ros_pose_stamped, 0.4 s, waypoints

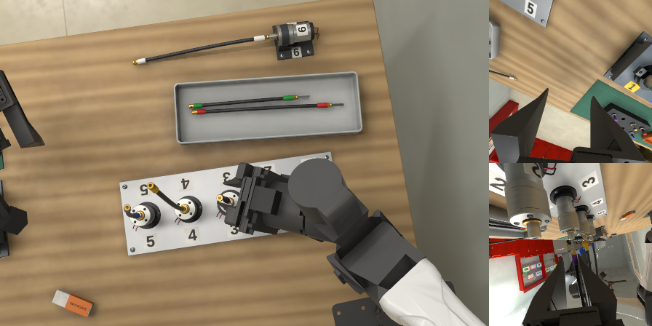R 295 -77 932, 38 80 -47, -90 43 1, 26. L 411 203 949, 19 -6 -98, -22 97 -10, 75. Camera 266 -93 1642, 10 -2 -99, -20 -98 0
right_pose: {position: {x: 0.2952, y: -0.0774, z: 0.9324}, orientation: {x: -0.453, y: 0.726, z: 0.278, w: 0.436}}
right_gripper: {position: 0.0260}
left_pose: {position: {x: 0.4107, y: 0.2035, z: 0.9485}, orientation: {x: -0.113, y: 0.988, z: -0.042, w: 0.091}}
left_gripper: {position: 0.0750}

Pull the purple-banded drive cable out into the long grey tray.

right_pose: {position: {x: 0.2891, y: -0.0710, z: 0.9321}, orientation: {x: -0.455, y: 0.724, z: 0.285, w: 0.432}}
right_gripper: {position: 0.0000}
left_pose: {position: {x: 0.4107, y: 0.2034, z: 0.9484}, orientation: {x: -0.114, y: 0.988, z: -0.042, w: 0.091}}
